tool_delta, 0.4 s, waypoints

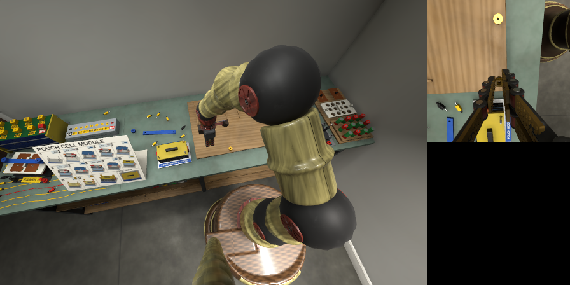R -21 789 399, 2 100 0, 20 0 -98, 12. Camera 942, 0 89 45, 100 0 0

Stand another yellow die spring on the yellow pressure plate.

R362498507500498500496
